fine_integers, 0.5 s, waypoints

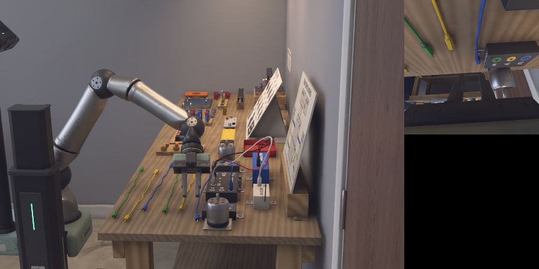R -243 -520 70, -70 -4 -71, 5 -100 0, 27. Base. Camera -1801 -705 670, 96 9 -26, 9 -100 -2
-24304,-51979,7005,28862,785,-11853,2727,0,0,0

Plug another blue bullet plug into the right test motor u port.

-21569,-53336,2205,29241,795,-10746,1631,31,-20,1
